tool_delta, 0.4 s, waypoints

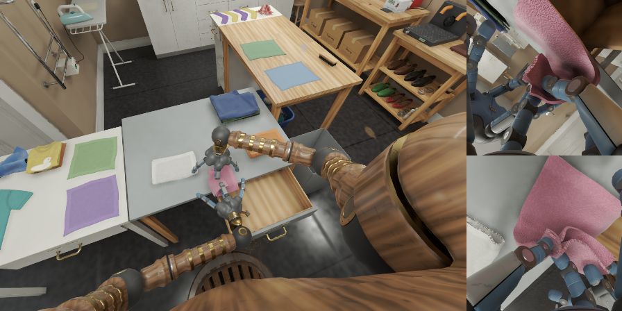R -92 892 503, -15 99 -2, 12 0 -99, 4, tips 0 4 177, 115 0 177, 0 28 177, -116 0 177. L -58 904 410, -33 30 90, 10 95 -29, 2, tips 0 8 179, 116 0 177, -1 -14 181, -122 0 175. Base. Head -20 56. Camera 1765, 0 83 56, 100 0 0

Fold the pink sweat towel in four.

R513498511500503500496t500511493i499500500m500482491r500500500 L511512504500500500498t500467474i500500500m501551457r494500496 B500500500 E501500
